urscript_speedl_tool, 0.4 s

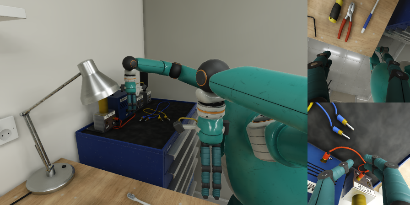R -127 329 942, -3 100 -5, 28 -4 -96, 24, tips 0 -21 145, 12 20 146, -12 20 146. L 126 305 406, 0 100 0, 13 0 99, 126, tips 0 75 145, 12 -74 147, -12 -74 147. Base. Camera 418, -1 30 95, 100 2 0

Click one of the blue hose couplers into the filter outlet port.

speedl(in_tool([0.127, -0.087, 0.024, 0.04, 0.05, -1.59]), a=5) # right
rq_move(205) # right
set_thumb([0.000, 0.000, 0.000]) # right
set_index([0.000, 0.000, 0.000]) # right
set_middle([0.000, 0.000, 0.000]) # right
speedl(in_tool([0.000, 0.000, 0.000, 0.00, 0.00, 0.00]), a=5) # left
rq_move(0) # left
set_thumb([0.000, 0.000, 0.000]) # left
set_index([0.000, 0.000, 0.000]) # left
set_middle([0.000, 0.000, 0.000]) # left
set_base([0.000, 0.000, 0.000])
